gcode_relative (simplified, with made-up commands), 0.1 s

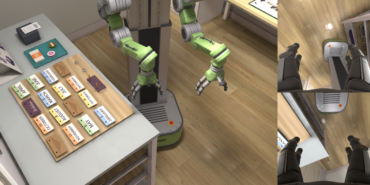R 379 -113 134, 0 0 -100, 0 100 0, 126, tips 18 -73 147, 18 73 147, -18 73 147, -18 -73 147. L 394 236 99, 0 0 -100, 0 -100 0, 126, tips 18 74 147, 18 -74 147, -18 -74 147, -18 74 147. Base. Camera 1338 -324 1285, -64 11 -76, 20 98 -2

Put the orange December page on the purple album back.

T1 G91 G1 X14.6 Y-14.4 Z-2.8 A0.0 B0.2 C1.0 S109.5
T1 M100 (thumb) 0.0 3.6 0.1
T1 M100 (index) 0.0 -3.6 0.1
T1 M100 (middle) 0.0 -3.6 0.1
T1 M100 (ring) 0.0 3.6 0.1
